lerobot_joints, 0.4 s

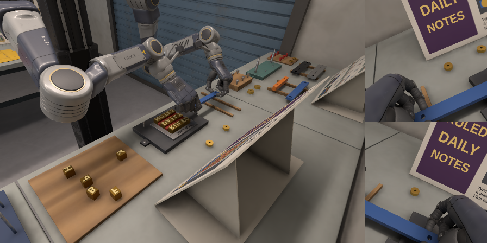R joints -2 62 -95 98 21 -83 112, 388 149 901, 1 32 -95, 100 -3 0, 7, tips 18 31 107, 19 61 109, 6 45 63, -10 42 56, -22 42 51. L joints 107 17 -77 115 47 -86 -11, 394 295 902, 0 -31 -95, -100 2 -1, 7, tips 17 -31 107, 19 -61 108, 6 -45 63, -10 -42 56, -22 -42 51. Torso joints 606. Base. Camera 771 -351 1305, -51 62 -59, 75 66 5
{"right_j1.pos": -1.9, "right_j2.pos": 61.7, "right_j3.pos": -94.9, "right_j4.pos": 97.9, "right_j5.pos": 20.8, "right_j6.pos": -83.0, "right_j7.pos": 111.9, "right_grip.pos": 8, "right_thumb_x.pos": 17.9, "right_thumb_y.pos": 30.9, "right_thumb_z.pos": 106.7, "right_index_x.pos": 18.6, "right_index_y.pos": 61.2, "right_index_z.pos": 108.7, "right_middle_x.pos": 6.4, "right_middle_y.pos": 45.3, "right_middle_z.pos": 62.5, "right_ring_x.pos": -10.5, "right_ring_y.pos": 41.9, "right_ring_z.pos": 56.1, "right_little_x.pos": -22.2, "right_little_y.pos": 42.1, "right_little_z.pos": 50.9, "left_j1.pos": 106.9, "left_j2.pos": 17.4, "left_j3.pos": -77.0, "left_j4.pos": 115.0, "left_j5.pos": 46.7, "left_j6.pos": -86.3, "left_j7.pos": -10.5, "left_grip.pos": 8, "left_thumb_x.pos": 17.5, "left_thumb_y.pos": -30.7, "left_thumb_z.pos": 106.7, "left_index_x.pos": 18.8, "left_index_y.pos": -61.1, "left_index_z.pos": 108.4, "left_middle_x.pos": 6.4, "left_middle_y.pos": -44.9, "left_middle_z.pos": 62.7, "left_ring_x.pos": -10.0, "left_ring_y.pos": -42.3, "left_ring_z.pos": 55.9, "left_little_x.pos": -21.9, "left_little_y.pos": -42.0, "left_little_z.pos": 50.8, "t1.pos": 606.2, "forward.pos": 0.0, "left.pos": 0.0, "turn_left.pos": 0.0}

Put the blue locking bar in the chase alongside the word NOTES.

{"right_j1.pos": 9.2, "right_j2.pos": 60.0, "right_j3.pos": -102.1, "right_j4.pos": 110.9, "right_j5.pos": 17.2, "right_j6.pos": -85.8, "right_j7.pos": 113.6, "right_grip.pos": 0, "right_thumb_x.pos": 18.5, "right_thumb_y.pos": 39.4, "right_thumb_z.pos": 102.3, "right_index_x.pos": 20.1, "right_index_y.pos": 50.1, "right_index_z.pos": 103.0, "right_middle_x.pos": 6.4, "right_middle_y.pos": 44.5, "right_middle_z.pos": 63.1, "right_ring_x.pos": -10.7, "right_ring_y.pos": 42.1, "right_ring_z.pos": 56.0, "right_little_x.pos": -21.8, "right_little_y.pos": 42.1, "right_little_z.pos": 50.8, "left_j1.pos": 99.2, "left_j2.pos": -13.5, "left_j3.pos": -59.5, "left_j4.pos": 125.4, "left_j5.pos": 25.5, "left_j6.pos": -98.7, "left_j7.pos": -29.1, "left_grip.pos": 0, "left_thumb_x.pos": 18.2, "left_thumb_y.pos": -37.4, "left_thumb_z.pos": 102.9, "left_index_x.pos": 20.3, "left_index_y.pos": -50.7, "left_index_z.pos": 103.3, "left_middle_x.pos": 6.5, "left_middle_y.pos": -44.1, "left_middle_z.pos": 63.3, "left_ring_x.pos": -10.5, "left_ring_y.pos": -41.8, "left_ring_z.pos": 56.5, "left_little_x.pos": -21.6, "left_little_y.pos": -42.0, "left_little_z.pos": 50.7, "t1.pos": 606.2, "forward.pos": 0.1, "left.pos": -0.1, "turn_left.pos": 0.0}
